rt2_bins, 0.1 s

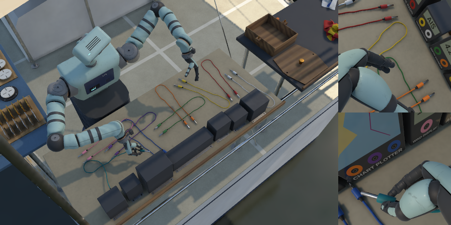R 568 -36 75, 29 72 -63, 53 -67 -51, 2, tips 13 30 104, 13 51 104, 6 38 53. L 438 422 218, 56 -66 -50, -17 -68 71, 81, tips 13 10 103, 18 -89 104, 3 -90 105. Base. Camera 1291 -337 1628, -44 31 -84, 61 79 -3

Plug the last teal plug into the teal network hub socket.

0 127 137 127 135 133 117 255 128 128 128 128 128 128 128 128 128 128 128 128 128 128 128 0 128 128 128 128 128 128 128 128 128 128 128 128
